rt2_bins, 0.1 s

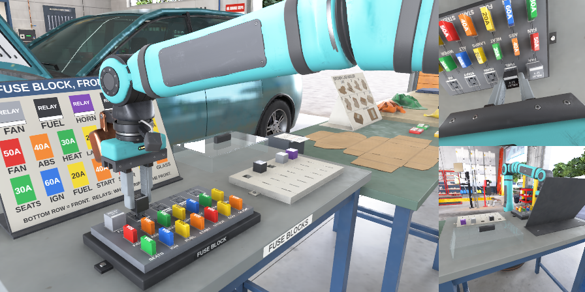R 568 -38 72, 0 0 -100, 18 98 0, 27. Camera 123 389 354, 51 -81 -28, -85 -53 1

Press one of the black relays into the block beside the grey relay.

0 128 129 125 128 128 128 215
